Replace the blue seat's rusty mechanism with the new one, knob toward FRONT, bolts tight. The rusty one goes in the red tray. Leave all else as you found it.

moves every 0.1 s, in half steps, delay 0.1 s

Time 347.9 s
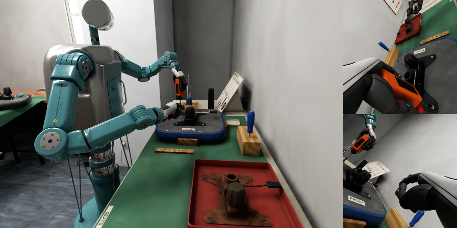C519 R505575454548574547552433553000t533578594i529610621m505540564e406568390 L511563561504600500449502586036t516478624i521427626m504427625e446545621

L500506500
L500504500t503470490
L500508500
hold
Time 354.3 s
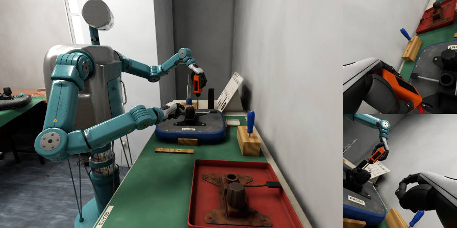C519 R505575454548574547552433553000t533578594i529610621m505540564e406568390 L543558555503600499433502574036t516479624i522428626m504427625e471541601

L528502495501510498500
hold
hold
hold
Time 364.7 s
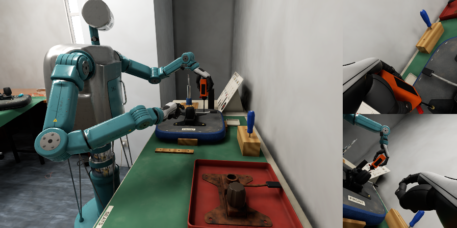C519 R505575454548574547552433553000t533578594i529610621m505540564e406568390 L549564555503600500413503548036t512478624i522428626m505427625e469545600

R505494524501500498500 L500466500
R504492535503500497500 L500442500
R503490543503500497500 L498416499t505470490m499508497
R505490553504500495500 L495408498
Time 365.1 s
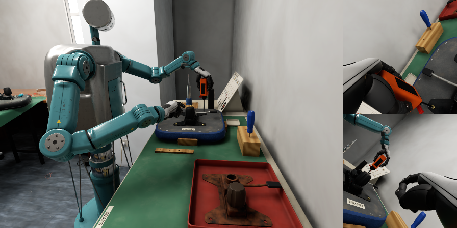C519 R506574460549573548552432552000t533578594i529610621m505540564e409571394 L549556555504600500413504549036t509478624i522428626m505426625e472540600

R514490563504500495500 L498416490500498500500
R515488574504500495500 L488428462499492497500
R513484580507500494500e529542574 L473448431496486494500
R512484582507500494500e526538579 L467470411495480491500
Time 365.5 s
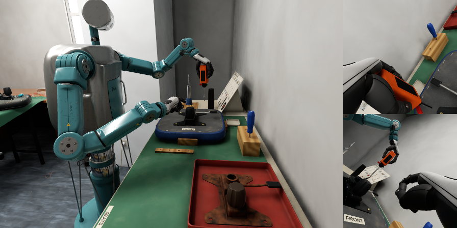C519 R509571476551569551549428549000t533578594i529610621m505540564e415579407 L546539547506600499411506544036t512478624i522428626m505427624e476535596

R514484583507500494500e524532579 L466488404496478489500
R513484580505498493500e525524577 L465494401496478489500
R512486577505498493500e522520573 L465494401494478489500
R511486568504500495500e518512563 L470494410493480490500
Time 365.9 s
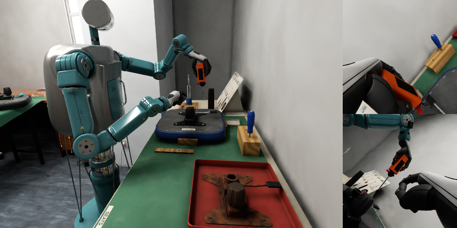C519 R512568493554565554545424546000t533578594i529610621m505540564e420585423 L539537527515599497405515529036t512478624i522428626m505427624e480537585

R510490557504500495500e518506543 L473494423495484491500
R508490547504500495500e519500521 L477494438496486494500
R505494537e519498511 L482496451498490495500
R504496521e512498503 L490496474
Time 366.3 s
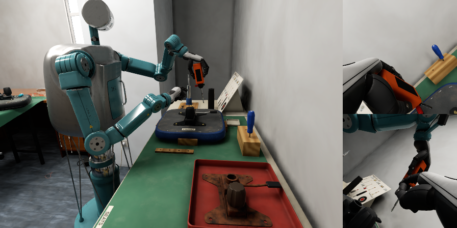C519 R514566503555562556543422544000t533578594i529610621m505540564e424585429 L535537514519598496404520519036t513479624i522428626m505427624e482537575

L495498491
L500498500500498500500
hold
L500498500500500500500
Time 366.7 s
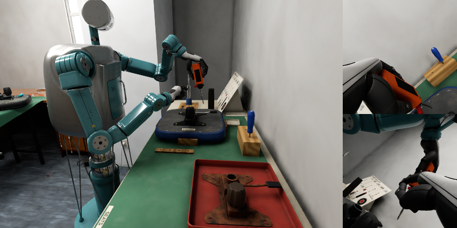C519 R514566505555562556543421544000t533578594i529610621m505540564e425585429 L534537512520598496404521517036t513479624i522428626m505427624e483537574

R503498499
R516496498e520494489
R529492498503500499500e538486479
R535492496e537484481
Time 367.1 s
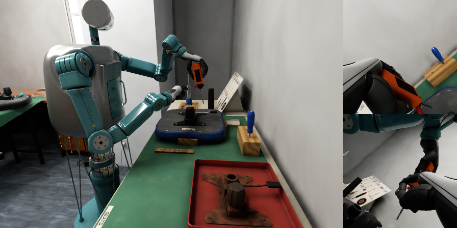C519 R517565505555561556543421544000t533578594i529610621m505540564e429584427 L534537512520598496404521517036t513479624i522428626m505427624e483538574

R528492495e528488491
R521494496e522492494
R519496497
R517498496
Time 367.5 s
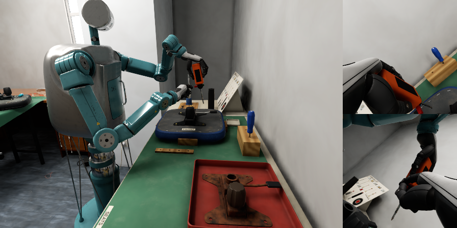C519 R522564504555561557543421543000t533578594i529610621m505540564e434582426 L534537512520598496404521517036t513479624i522428626m505427624e483538574

R517498496
R515496496
R515498496
hold
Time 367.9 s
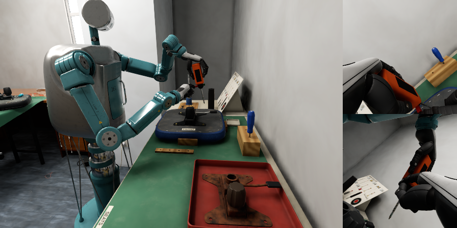C519 R526563503555561557543421543000t533578594i530610621m505540564e437580425 L534537512521598496404521517036t513479624i522428626m504427624e483538574

R500500500
R488502501i498500500
R476504505
R464506508
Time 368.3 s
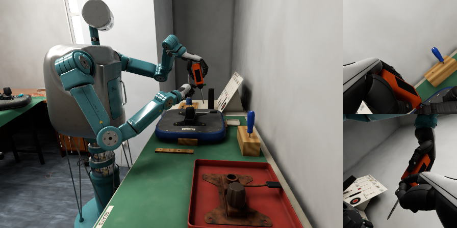C519 R524563503556561556543421543000t533578594i528609621m505540564e435581425 L534537512520598496404521517036t513479624i522428626m504427624e483538574

R458506506
R457506494497502503500i501500500 Lt504470490m500507498
R462502477496502505500
R475496447494504508500
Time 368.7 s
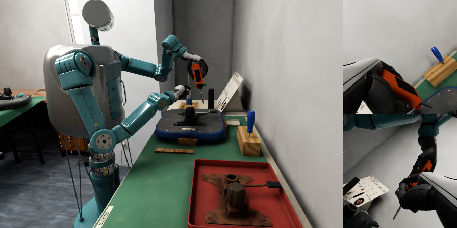C519 R516565503555562555544422544000t533578594i529609621m505540564e427584425 L534537512520598496404521517036t512479624i522428626m505427624e483538574

R490490419490508513500
R498486405489508515500
R502484402489508515500e499476438
R502484400489508515500
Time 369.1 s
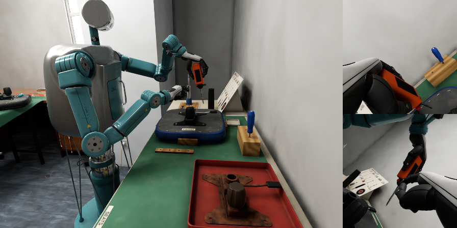C519 R514562483552572547554430547000t533578594i529609621m505540564e425580413 L534537512520598496404521517036t512479624i522428626m505427624e483537574

R500484400487510514500
R500486400487510514500
R502486400488508517500
R502484400488508517500
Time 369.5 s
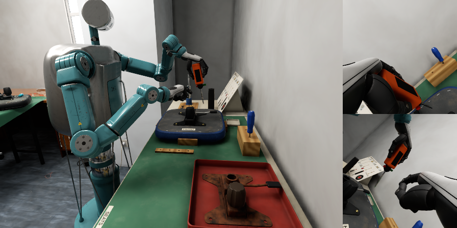C519 R514560464547580538563439548000t533578594i529609621m505540564e425572398 L534537512520598496404521517036t512479624i522428626m505427624e483537574

R502484400487510514500e495454443
R502486402487510514500e491456450
R502488407489508515500
R502488420491506511500
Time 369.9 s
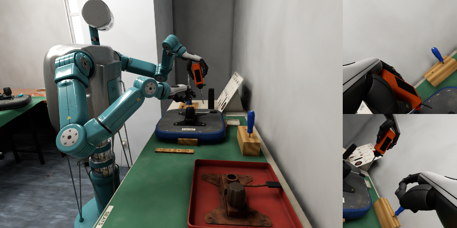C519 R514557443540587528572451549000t533578594i529609621m505540564e423562387 L534537512520598496404521517036t512479624i522428626m505427624e483537574

R501490437492506509500
R501494463
hold
hold
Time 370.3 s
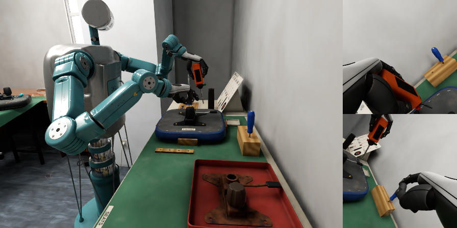C519 R514556432536590523576457548000t533578594i529609621m505540564e422557383 L534537512520598496404521517036t512479624i522428626m505427624e483537574

hold
B500500497
B500499488
B500498476
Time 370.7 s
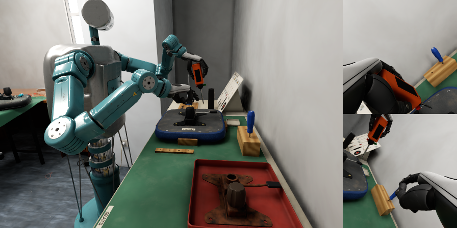C519 R513556429537590522578457546000t533578594i529609621m505540564e420557382 L535537508520598496404521519036t512479624i522428626m505427624e484537573

R499500497 B500497463
B501496452
B501495442
B501494434
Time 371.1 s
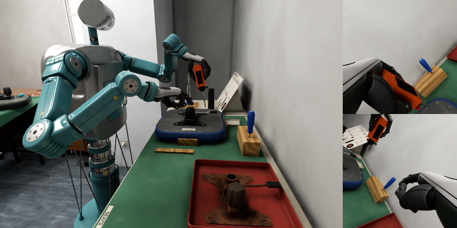C519 R502556412539590517583457536000t533578594i529609621m505540564e403557378 L534537488519598493407521532036t512478624i522428626m505427624e493537558

B500494429
B500494426
B500494425
B501495426
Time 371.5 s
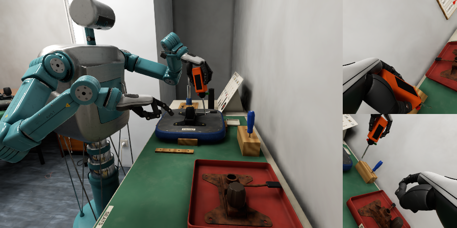C519 R476556385542590507589457514000t533578594i529609621m505540564e375557376 L526537450517598489418521554036t512478624i522428626m505427624e502537531

B501495430
B501495436
B500495444
B500496454
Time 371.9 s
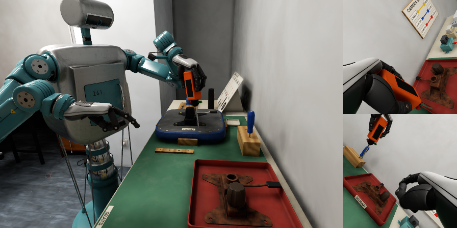C519 R455556370543590500590457499000t533578594i529609621m505540564e351557380 L515537426515598486429521567036t512478624i522428626m505427624e506537507

B500497466
B501499478
B501500490
hold
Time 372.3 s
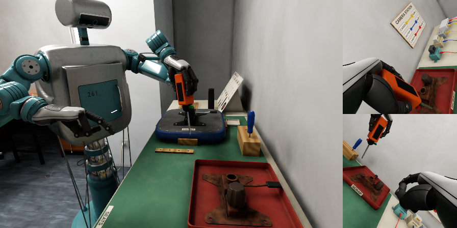C519 R445556365543590497590457492000t533578594i529609621m505540564e342557382 L510537417514598485434521572036t512478624i522428626m505427624e506537498

hold
hold
hold
hold
L515500520500496500500
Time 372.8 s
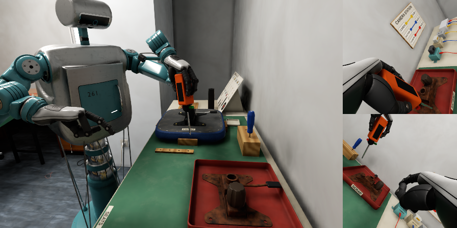C519 R445556365543590497590457492000t533578594i529609621m505540564e342557382 L510537417514598485434521572036t512478624i522428626m505427624e506537498

L531502540500490500500
L548504560500484500500t505470491i498523493m500507499
L558504571500482500500
L565506581500480500500
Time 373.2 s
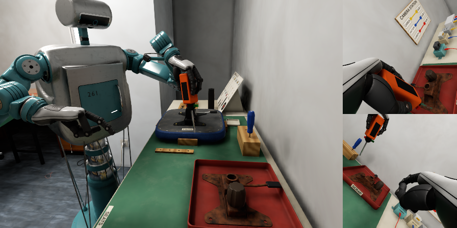C519 R445556365543590497590457492000t533578594i529609621m505540564e342557382 L517538426515598486428521566036t512479624i521428626m505427625e509540507

L568508584500478500500
L569508587502476501500
L569508587502476501500e512500577
L569506587501478498500e509498578
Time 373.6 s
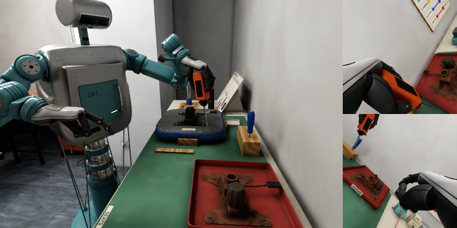C519 R445556365543590497590457492000t533578594i529609621m505540564e342557382 L532539444517598488418521554036t512479624i521428626m505427625e512541523

L571506588501478498500e506498577
L571508588502478501500e501498572
L571506586502476501500e498494569
L574506581502476501500
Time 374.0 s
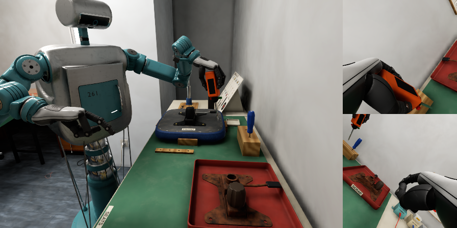C519 R446556365543590497590457492000t533578594i529609621m505540564e342557382 L547541463518598491411520540036t512479624i521428626m505427625e513541539

L582508571503478503500
L596510545504480506500
L607510519505482509500
L611510496507484514500
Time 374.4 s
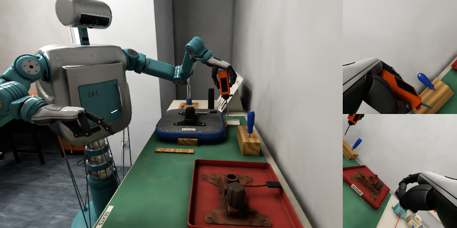C519 R445556365543590496590457492000t533578594i529609621m505540564e342557382 L565544476516599496405516526036t512479624i521428626m505427625e513538541

L610510487507486514500
L596518485506488511500
L576526487505490509500
L543534491
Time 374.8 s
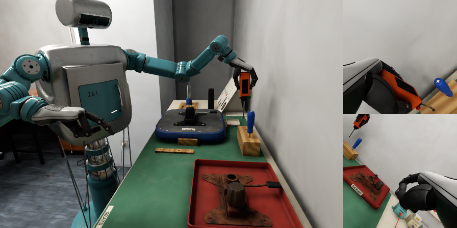C519 R446556365542590496590457492000t533578594i529609621m505540564e342557382 L586548474505600502401504517036t512479624i521428626m505427625e516531526

L516536494t503470490
L501524498501500498500
L498506499
L499498497
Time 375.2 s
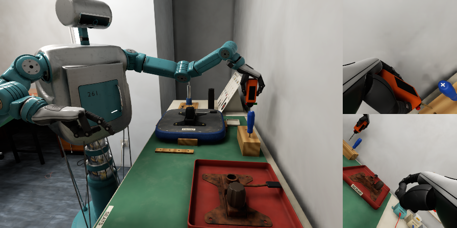C519 R445556365543590496590457492000t533578594i529609621m505540564e342557382 L590554474504600503401503515036t511478624i521428626m505427625e516532525

hold
L500500500
L498512510
L496526518501500498500
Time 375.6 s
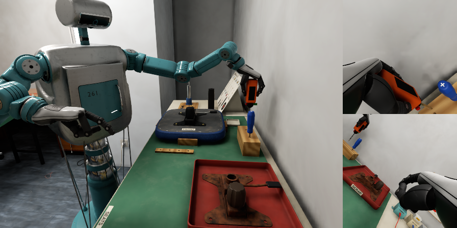C519 R445556365543590496590457492000t533578594i529609621m505540564e342557382 L590555474504600503401503515036t511478624i521428626m505427625e516533525

L497532516
L498528510t506470491
L498522504
L499516502500498500500
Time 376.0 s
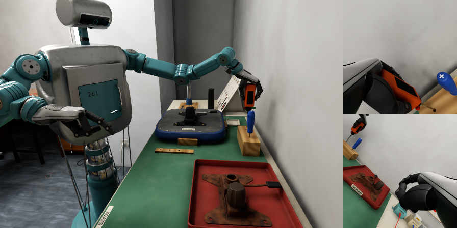C519 R445556365543590497590457492000t533578594i529609621m505540564e342557382 L590562477505600503401504515036t512478624i521428626m505427625e514537529

L500514500
L498514499
L498520499
L500524500
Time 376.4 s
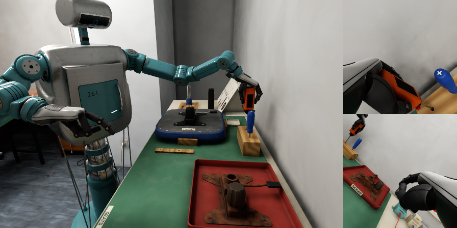C519 R445556365543590496590457492000t533578594i529609621m505540564e342557382 L590565477504600503401504514036t512479624i521428626m505427625e514538529

L500532500
L500536500
L500538500
L500536500
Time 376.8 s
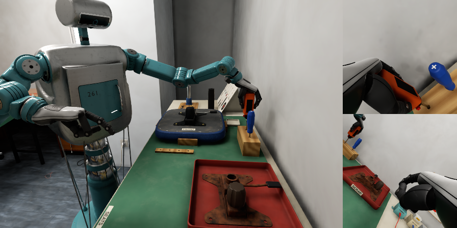C519 R445556365543590496590457492000t533578594i529609621m505540564e342557382 L590572477504600503401504514036t512479624i521428626m505427625e513542529

L500530500e498508505
L498522499e499504506
L500512500
L500508500
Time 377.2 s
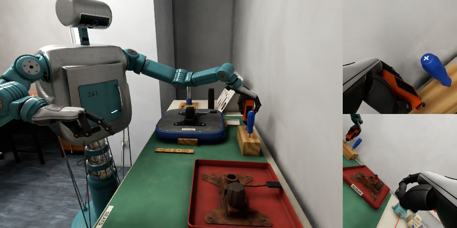C519 R446556365543590497590457492000t533578594i529609621m505540564e342557382 L590578477504600503401504514036t512479624i521428626m505427625e512543530

hold
hold
L500504500t502484497i500512497m500504499
Lt500501500i500501500m500501500
Li500499500m500499500
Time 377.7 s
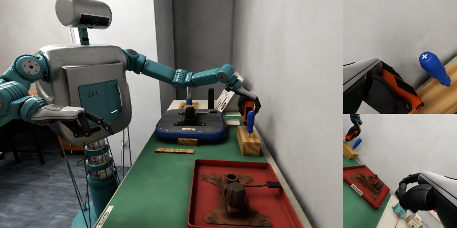C519 R445556365543590496590457492000t533578594i529609621m505540564e342557382 L590579477505600503401504514039t511481624i521428626m505427625e512543530

Lt500501500i500498500m500498500
Lt500501500i500498500m500497500
Lt500502500i500497500m500497500
L500500500t502508500i500492500m500492500
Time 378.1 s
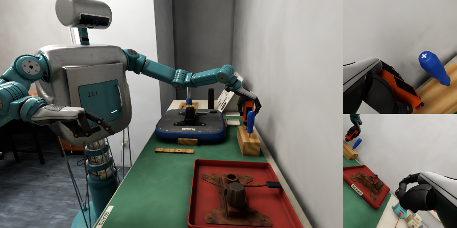C519 R445556365543590497590457492000t533578594i529609621m505540564e342557382 L590579477504600503401504514044t511483624i521424626m505423625e512543530

Lt503512500i500488500m499487500
Lt503511500i500489500m499489500
Lm499495500
Lm500499500
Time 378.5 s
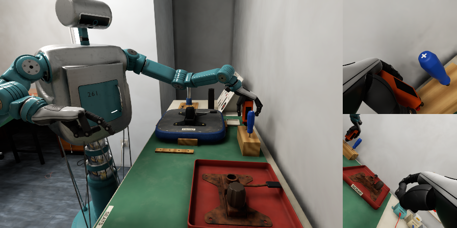C519 R445556365543590496590457492000t533578594i529609621m505540564e342557382 L590579477505600503401504514067t514494624i521412626m504412625e512543530

hold
hold
hold
hold
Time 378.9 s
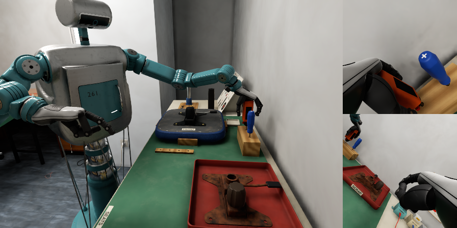C519 R445556365543590496590457492000t533578594i529609621m505540564e342557382 L590579477505600503401504514068t515495624i521412626m504412625e512543530

hold
L502500501
hold
hold
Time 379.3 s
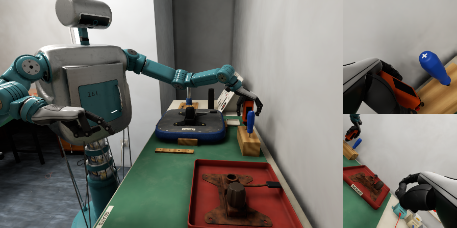C519 R445556365543590496590457492000t533578594i529609621m505540564e342557382 L590579477505600503401504514068t515495624i521412626m504412625e512543530

hold
L500484500
L500466500
L500448500
L500438500
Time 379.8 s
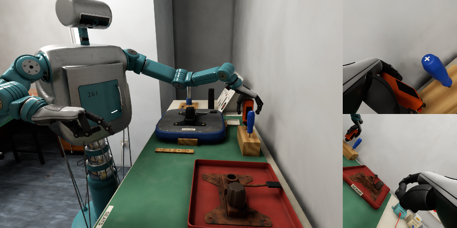C519 R445556365543590496590457492000t533578594i529609621m505540564e342557382 L590575477505600503401504514068t515495624i521412626m504412625e513541530

L499420502
L494408504500502500500
L470414513497510497500
L444432523493520490500
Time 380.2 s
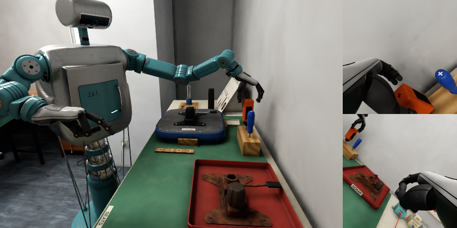C519 R445556365543590496590457492000t533578594i529609621m505540564e342557382 L589557477505600503401505516068t515495624i521412626m504412625e515536532

L425456537491526485500
L413472543490530483500e473514621
L407480542492530483500e463500628
L407480542491530485500e458484626
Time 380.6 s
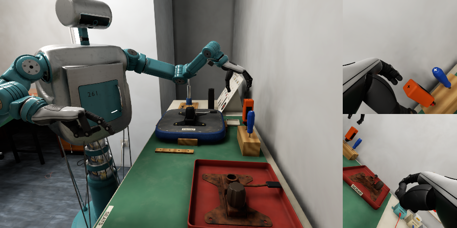C519 R445556365543590497590457492000t533578594i529609621m505540564e342557382 L573548485517598495407518533068t515495624i521412626m504412625e510538556

L413482538490530487500
L423484536490528487500e448434619
L437486529491522490500e449418600
L446490518494520493500e458448565
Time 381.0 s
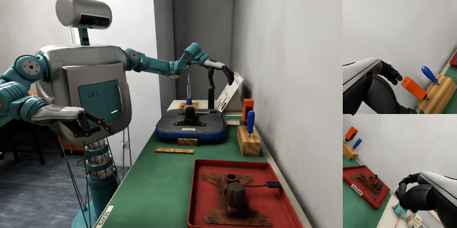C519 R445556365543590497590457492000t533578594i529609621m505540564e342557382 L557544492526595484418531549068t515495624i521412626m504412625e499527580

L460494511497514497500e469494535
L482498507499508497500e483510514
L496498505e493502506
hold
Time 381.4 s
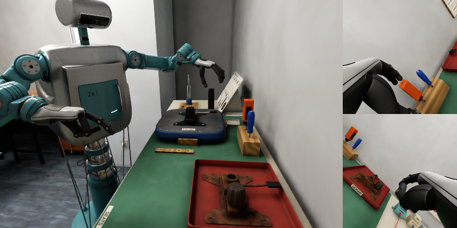C519 R445556365543590497590457492000t533578594i529609621m505540564e342557382 L550543494528594480424535555068t515495624i521412626m504412625e495526584

L500500500
hold
hold
hold
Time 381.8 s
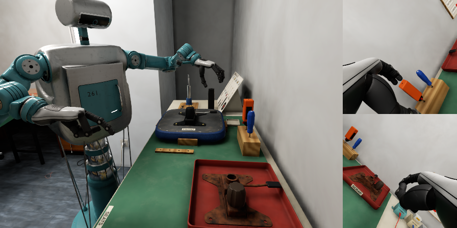C519 R445556365543590497590457492000t533578594i529609621m505540564e342557382 L550543494528594480424534555068t515495624i521412626m504412625e495526584

hold
hold
hold
hold
